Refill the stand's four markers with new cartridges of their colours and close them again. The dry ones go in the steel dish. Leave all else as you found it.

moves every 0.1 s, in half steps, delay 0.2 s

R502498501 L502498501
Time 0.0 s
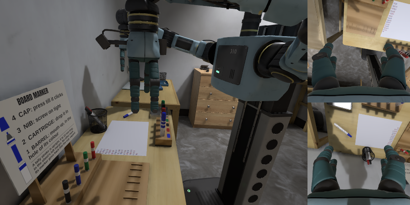C520 R469527451500600500516500401112t519434631i519566631m481566631r481434631e520490505 L497527337500600501484499599112t519566631i519434631m481434631r481566631e567485310

R502498501
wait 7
Rt500501500i500499500m500499500r500501500 Lt500499500i500501500m500501500r500499500
Rt500512500i500488500m500488500r500512500 Lt500488500i500512500m500512500r500488500
R504496501 L504496501
Rt500511500i500489500m500489500r500511500 Lt500489500i500511500m500511500r500489500
Rt500510499i500490499m500490499r500510499 Lt500489500i500511500m500511500r500489500
Rt500511498i500490500m500490500r500510500 Lt500489500i500511500m500511500r500489500
Rt500511493i500489495m500489495r500511495 L502498501t500489500i500511500m500511500r500489500
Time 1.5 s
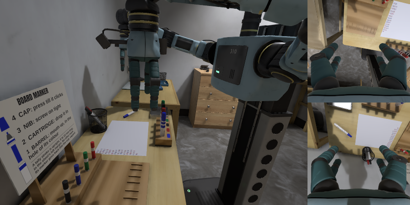C520 R469526451500600500516500401090t519447631i519554632m481554632r481446632e520490505 L497527337500600501484499599091t519553631i519446631m481446631r481554631e567485310

Rt500515485i500488488m500488488r500512488 Lt500489500i500511500m500511500r500489500
Rt500516484i500485484m500485484r500515484 Lt500489500i500511500m500511500r500489500
Rt500513486i500486484m500486484r500514484 Lt500489500i500511500m500511500r500489500
Rt500509491i500489488m500489488r500511488 Lt500488500i500511500m500511500r500489500
R504498501t500508495i500491492m500491492r500509492 L504498501t500489500i500512500m500512500r500488500
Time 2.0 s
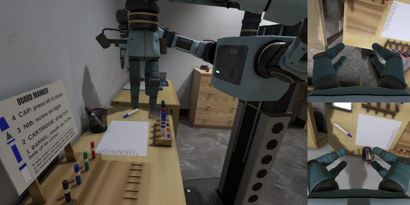C520 R469526451500600500516500401045t519471614i519533618m481533618r481467618e520490505 L497527337500600501484499599055t519534631i519463632m481463632r481537632e567485310

Rt500509497i500491495m500491495r500509495 Lt500494500i500511500m500511500r500489500
Rt500508499i500491497m500491497r500509497 Lt500496499i500506499m500506499r500494499
Ri500491499m500491499r500509499 L503498503t500497499i500504499m500504499r500496499
Rt500505498i500496497m500496497r500504497 Lt500499500
Rt500501500i500497500m500497500r500503500
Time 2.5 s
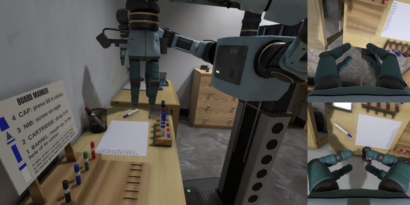C520 R470526451500600500516500401020t519483609i519520609m481520609r481480609e520490505 L497527337500600501484499599032t519523631i519476631m481476631r481524631e567485310

Rt500504498i500494497m500494497r500506497 Li500501500m500501500r500499500
Rt500501500i500498499m500498499r500502499 B496500495
Rt500499501i500500501m500500501r500500501 B485500481
B471501463
B460502449
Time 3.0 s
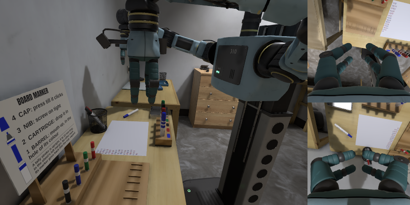C520 R470526452501600501515501401012t519486608i519515607m481515607r481485607e521490505 L497527339501600501485499599031t519524631i519477631m481477631r481523631e567485310

B457502445
B462501452
B475500468
hold
hold
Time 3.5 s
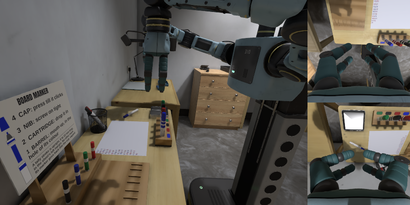C520 R497525477500600500499500400016t519484609i519516609m481516609r481484609e553490520 L505525361500600500502500600030t519524631i519477631m481477631r481523631e567485319

hold
hold
L513492501
hold
hold
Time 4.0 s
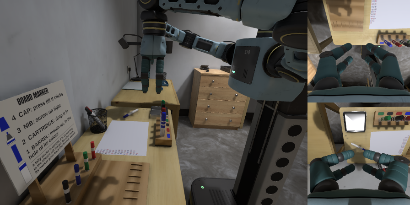C520 R497526477500600500498500400016t519484609i519516609m481516609r481484609e557490522 L503527361500600501503499600030t519524631i519477631m481477631r481523631e567485321

hold
hold
R504498501
hold
hold
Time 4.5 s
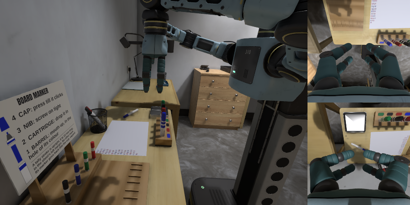C520 R497526478500600500498500400016t519484609i519516609m481516609r481484609e557490522 L503527361501600501503499600030t519524631i519477631m481477631r481523631e567485321

hold
Rm500495503r500505503
hold
Rm500494503r500506503
Rm500494502r500506502
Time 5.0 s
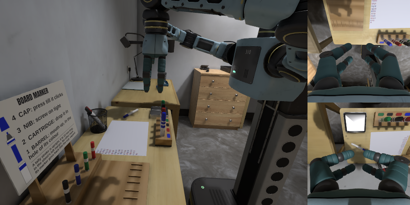C520 R497526478500600500498500400016t519484609i519516609m481513611r481487611e557490522 L503527361500600501503499600030t519524631i519477631m481477631r481523631e567485321

Rm500494502r500506502
Rm500495503r500505503
Rm500498503r500502503
Rm500501504r500499504
Rm500502504r500498504
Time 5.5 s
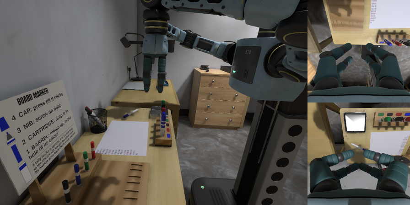C520 R497526478500600500498500400016t519484609i519516609m481507614r481493614e557490522 L503527361500600501503499600030t519524631i519477631m481477631r481523631e567485321

Rm500503504r500497504
Rm500503504r500497504
Rm500503504r500497504
Rm500503504r500497504
Rm500504504r500496504
Rm500504504r500496504 L502500505502500501500
Rm500504504r500496504 L498508521507502503500
Rm500504503r500496503 L491520550522502504500
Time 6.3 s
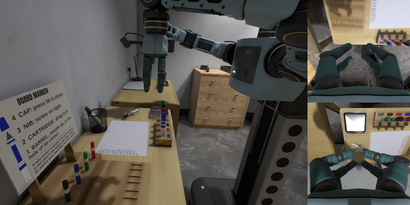C520 R497526478500600500498500400016t519484609i519516609m481513624r481486624e557490522 L503527361500600501503499600030t519524631i519477631m481477631r481523631e567485321

Rm500505503r500495503 L483534590538502509500e487518506
Rm500505503r500495503 L480542632558502510500e483526506
Rm500505503r500495503 L479542670577496511500e481536505
Rm500505503r500495503 L482530697595490510500e479546504
L482510708607478508500e479554504
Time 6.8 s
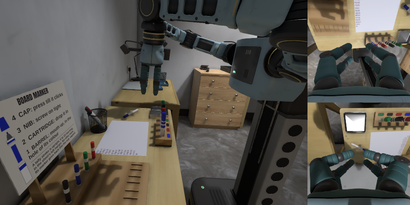C520 R497526478500600500498500400016t519484609i519516609m481520629r481480629e557490522 L500532377496597522504478597030t519523631i519477631m481477631r481523631e566487322

L479488703614466500500e481560503
L474468679616452495500e484566502
L464456643614442485500e486570503
L455454603605436479500e490568503
L448464561592432474500e495562502
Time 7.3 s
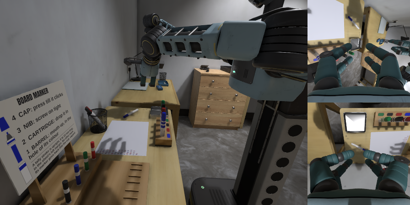C520 R497526478500600500498500400016t519484609i519516609m481524631r481476631e557490522 L494531421481553583486415551030t519523631i519477631m481477631r481523631e560499323

L446478528578434473500e497560503
L452490507562442475500e499554502
L463498496547454480500
L475502492529468486500
L489502496516482491500
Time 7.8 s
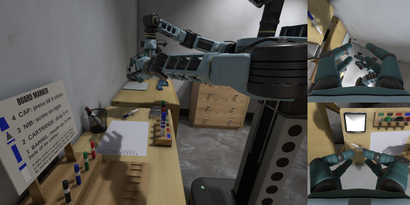C520 R497526478500600500498500400016t519484609i519516609m481524631r481476631e557490522 L483525429452516586462408496030t519523631i519477631m481477631r481523631e560508324

L497500497
hold
hold
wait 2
L504496506503498499500
L506490517512496496500
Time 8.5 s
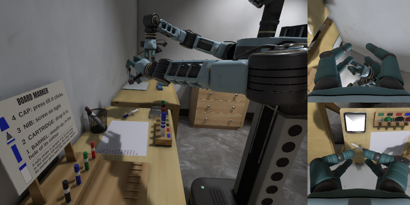C520 R497526478500600500498500400016t519484609i519516609m481524631r481476631e557490522 L481526428443510582459411482030t519523631i519477631m481477631r481523631e560510324

L509480536524490488500
L513474553539482477500
L519474566553472465500
L528482571562464452500e465534555
L539498569566456438500
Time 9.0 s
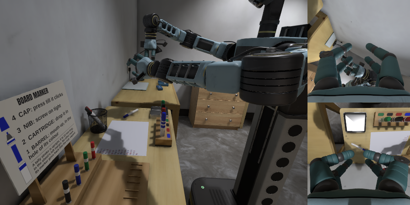C520 R497526478500600500498500400016t519484609i519516609m481524631r481476631e557490522 L482522435437502578452421462030t519523631i519477631m481477631r481523631e557512328

L555524561564450426500
L574552551557446417500
L597578539544444410500
L619592526530446409500e477550585
L636598509516450412500e483544586
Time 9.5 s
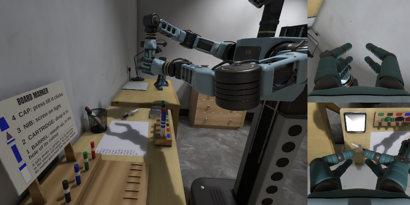C520 R497526478500600500498500400016t519484609i519516609m481524631r481476631e557490522 L492528446416511553446474420030t519523631i519477631m481477631r481523631e550521342

L646592496501456421500e488538579
L642576484493462432500
L627558478485470445500
L602540476486478460500
L570524481487486473500
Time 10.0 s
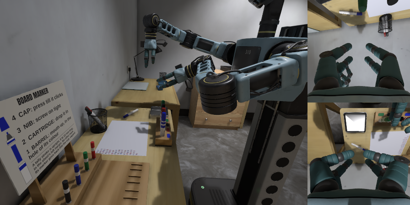C520 R497526478500600500498500400016t519484609i519516609m481524631r481476631e557490522 L520546446421554529467502406030t519523631i519477631m481477631r481523631e548530357

L539512488
L516504493497496492500
L505500498499498497500
hold
hold
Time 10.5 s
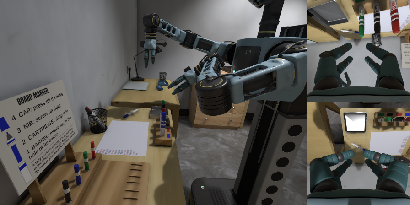C520 R497526478500600500498500400016t519484609i519516609m481524631r481476631e557490522 L529550443426564521473500404030t519523631i519477631m481477631r481523631e548532361

hold
hold
hold
L501500496
hold
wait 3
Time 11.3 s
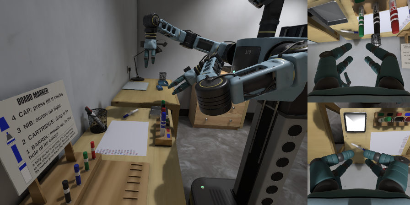C520 R497526478500600500498500400016t519484609i519516609m481524631r481476631e557490522 L529550443426564521473500404030t519523631i519477631m481477631r481523631e548532361

R506502481
R520514433501506503500
R546532370501510503500e480490458
R577550322499516502500e474488442
R598558319498518499500e475486438 L501498496
R590550360e481492451
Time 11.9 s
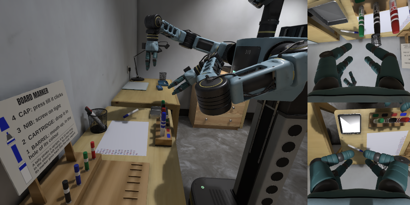C520 R501529466499600501494501400016t519484609i519516609m481524631r481476631e556490519 L528550443426564520473500404030t519523631i519477631m481477631r481523631e548532361

R562532419497510497500
hold
hold
R503500499498500499500
hold
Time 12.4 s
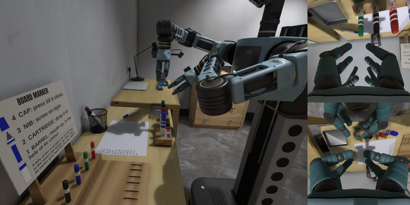C520 R514537444500600501486501401016t519484609i519516609m481524631r481476631e552487510 L528550443426564521473500404030t519523631i519477631m481477631r481523631e548532361

hold
R503498499
hold
R503498499
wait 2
R505508498 L503508499
R510520497500498500500 L504522500501496503500
R518542498 L504546500501492507500
R524562499500496500500 L506568502502490512500
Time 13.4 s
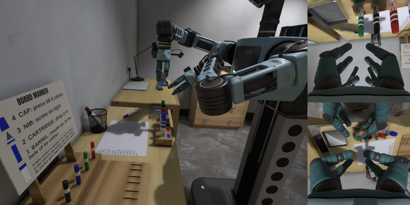C520 R514537444500600500486500401016t519484609i519516609m481524631r481476631e552488510 L528550443426564521473500404030t519523631i519477631m481477631r481523631e548532361

R530576501500494500500 L506590502503486514500
R532580500 L507606503503486514500
R530574499500494500500 L506606500503484514500
R524562499 L507598499503486514500e519538516
R518544498499496502500 L507582499504488512500e517530517
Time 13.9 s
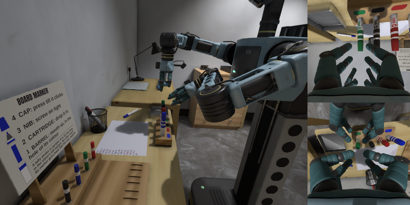C520 R520552444500600500490500401016t519484609i519516609m481524631r481476631e552494513 L529568443419557514483500401030t519523631i519477631m481477631r481523631e551540363

R513528499 L506566500503492510500
R507514499 L504548500501494507500
L504532500500496504500
hold
hold
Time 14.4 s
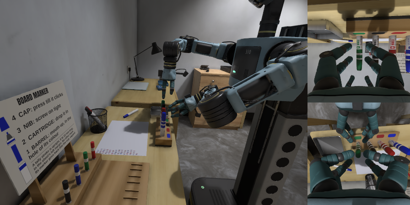C520 R522558444499600500492500400016t519484609i519516609m481524631r481476631e552496514 L529581443414551509489500401030t519523631i519477631m481477631r481523631e554544366

hold
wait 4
R502508501 L491504501
R502520501 L478508502
R502536501501500498500 L462514504
R502544501 L453516505
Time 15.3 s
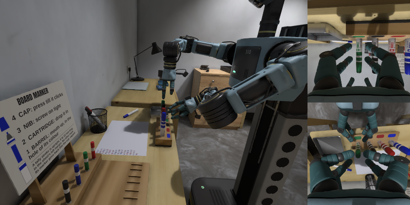C520 R522559444499600500492500400016t519484609i519516609m481524631r481476631e552497514 L529583443414550509490500401030t519523631i519477631m481477631r481523631e555545366

R502540501 L458516503
R502530501 L470512501
L485506500
hold
L498498499502500501500
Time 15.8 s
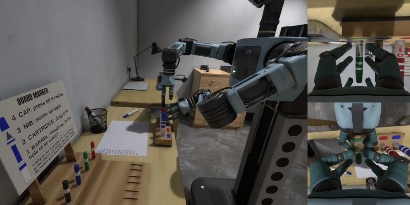C520 R522566444501600500492500400016t519484609i519516609m481524631r481476631e551500514 L521586444414550508490500400030t519523631i519477631m481477631r481523631e554545366

R502500501 L501498498
hold
hold
hold
Rm500493500r500507500
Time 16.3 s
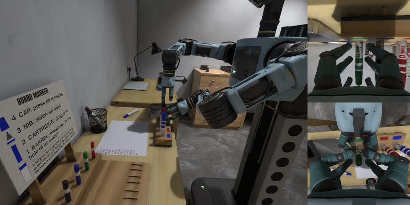C520 R522567444500600500492500400016t519484609i519516609m481524631r481476631e551500514 L520586444414550509490501400030t519523631i519477631m481477631r481523631e554545365

Rm500486496r500514496
Rm500484495r500516495
Rm500484494r500516494
Rm500485493r500515493
hold
hold
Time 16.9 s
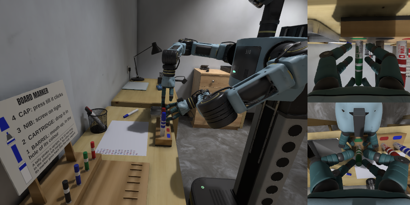C520 R522567444500600500492500400016t519484609i519516609m481515629r481485629e551500514 L520586444414550509490501400030t519523631i519477631m481477631r481523631e554545365

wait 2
Lm500508501r500492501
Lm500516495r500484495
Lm500516495r500484495
Lm500516494r500484494
Lm500515494r500485494
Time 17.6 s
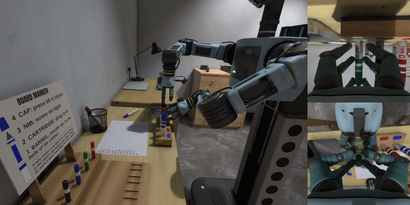C520 R522567444500600500492500400016t519484609i519516609m481514629r481486629e551500514 L520586444414550509490500400030t519523631i519477631m481485630r481516630e554545365

hold
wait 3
R502498501500482500500
R502498505500466500500
R501500507500450500500
R501500509500446500500
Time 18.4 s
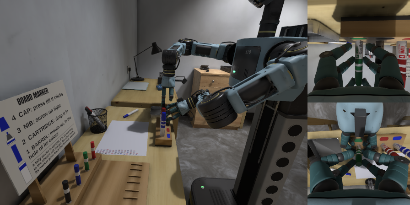C520 R522567444500600500496500400016t519484609i519516609m481514629r481486629e551500514 L520586444414550509490501400030t519523631i519477631m481485630r481516630e554545365

R499500508500444500500
R499498508500444500500
R497498507500444500500
R498498506500446500500
R498498506500446500500
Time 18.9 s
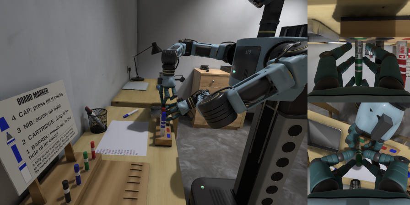C520 R521567446501600500533500406016t519484609i519516609m481514629r481485629e552501515 L520586444414550509490501400030t519523631i519477631m481485630r481515630e554545365

R497500507499440502500e500498500
R493500508499416502500e501498503
R487500510499388502500e500500500
R483498510500366500500e499502497
R480498507502356501500
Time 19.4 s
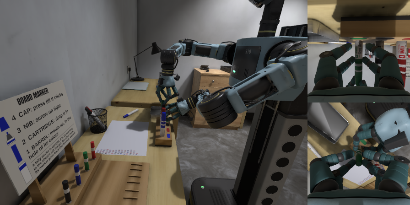C520 R520567448500600500578500437016t519484609i519516609m481514629r481486629e552501516 L520586444414550509490501400030t519523631i519477631m481485630r481515630e554545365

R478498502502352501500
R478498496499352502500
R480498492499352502500
R481498488499352502500
R484498485499352502500
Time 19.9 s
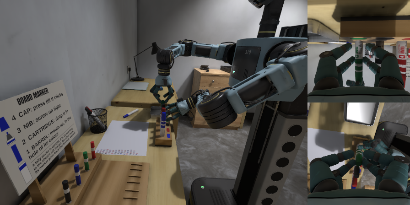C520 R515567448501600500594499534016t519484609i519516609m481515629r481486629e551502515 L520586444414550509490501400030t519523631i519477631m481485630r481516630e554545365

R487498480499352502500
R492498477500352500500
R497498475499352502500e492498477
R501498475499352502500 Le497496503
R505498476499352502500
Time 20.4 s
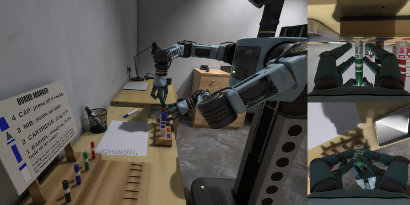C520 R512567445500600501517499599016t519484609i519516609m481515629r481486629e550503511 L520586444414550509490501400030t519523631i519477631m481486630r481516630e554545365

R511498477500352500500
R516500481500352500500
R520500482500352500500
R522498487498352499500
R525498493500352500500
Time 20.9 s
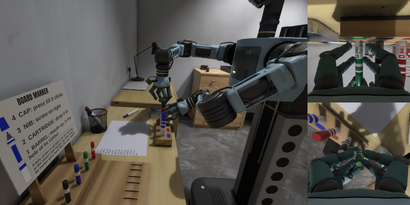C520 R514567441500600501430499572016t519484609i519516609m481515629r481486629e549503508 L520586444414550509490501400030t519523631i519477631m481486630r481516630e554544365

R525498497500352500500
R525500501500352500500
R526500506501352498500
R523498511501352498500
R520498514501360498500
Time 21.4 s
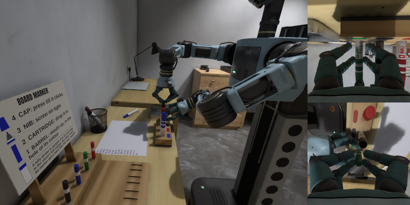C520 R518567440499600500403499475016t519484609i519516609m481515629r481486629e549504509 L520586444414550509490501400030t519523631i519477631m481486630r481516630e554544366

R513498512500400500500
R506500507500444500500
R504500501
hold
hold
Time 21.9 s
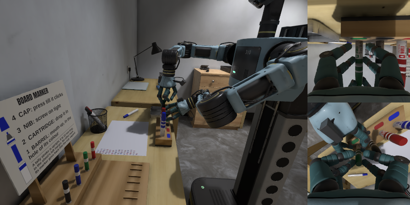C520 R521567442500600500447500415016t519484609i519516609m481514629r481486629e550505512 L520586444414550509490501400030t519523631i519477631m481486630r481516630e554544366

hold
Rm500509499r500491499
Rm500507498r500493498
hold
Rm500508500r500492500
Rm500504503r500496503
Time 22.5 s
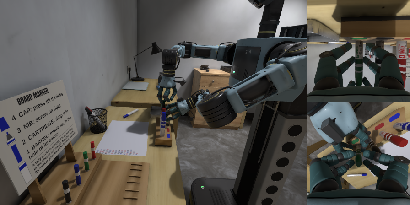C520 R521567442500600500447500415016t519484609i519516609m481520627r481481627e550505512 L520586444414550509490501400030t519523631i519477631m481486630r481516630e554544366

Rm500500503r500500503
hold
Rm500498502r500501502
hold
Rm500500501r500500501
hold
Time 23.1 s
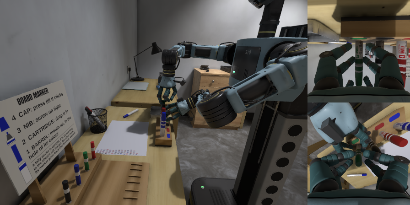C520 R521567442500600500447500415016t519484609i519516609m481522631r481477631e550505512 L520586444414550509490501400030t519523631i519477631m481486630r481516630e554544366

hold
R497498492500546500500e497494492
R492498488500592500500 Le500500500
R484496485500630500500e494492483
R482498486500642500500
R480496492500646500500
R480496496500646500500
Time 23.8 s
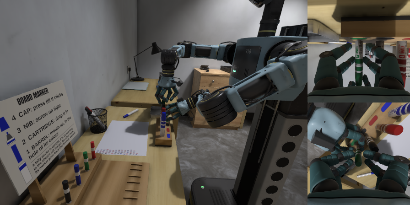C520 R520567440500600500413500450016t519484609i519516609m481522631r481478631e549504510 L520586444414550509490500400030t519523631i519477631m481486630r481516630e554544366

R480496503500646500500
R480498507500646500500
R480498512499646502500
R483498515501646503500
R488498519502646501500e503490508
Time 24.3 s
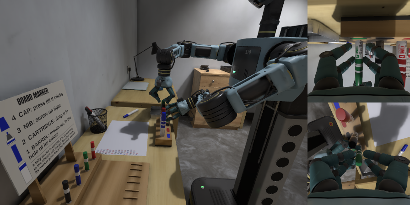C520 R515566440501600500413501549016t519484609i519516609m481522631r481478631e549504508 L520586444414550509490501400030t519523631i519477631m481486630r481516630e554544366

R492498520500646500500
R497500523500646500500
R502500522500646500500
R506500522500646500500
R511498522500646500500
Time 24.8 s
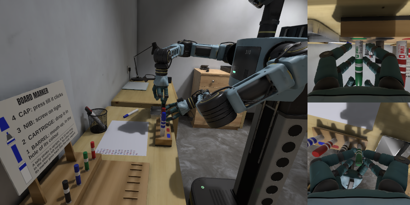C520 R513566444500600500497500600016t519484609i519516609m481522631r481478631e550502511 L520586444414550509490501400030t519523631i519477631m481486630r481516630e554544366

R517498517501646498500
R519498516501646498500
R522498511501646498500
R523500507501646498500e506488511
R525500501501646498500e504488506
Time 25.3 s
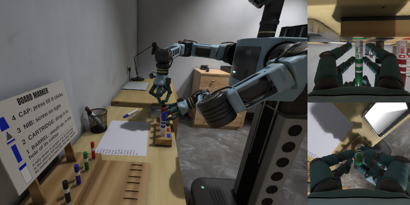C520 R514566448500600499579500562016t519484609i519516609m481522631r481478631e551502515 L520586444414550509490501400030t519523631i519477631m481486630r481516630e554544366

R527500498501646498500
R525498493501646498500
R522498489501646498500
R519498484501648498500
R516498481501648498500
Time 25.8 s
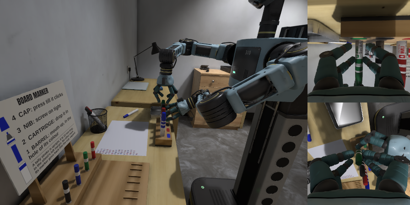C520 R519566448500600500589500455016t519484609i519516609m481522631r481478631e553500517 L520586444414550509490500400030t519523631i519477631m481486630r481516630e554545366

R513500477501646498500
R509500478500638500500
R505500483500600500500
R504498491500556500500
hold
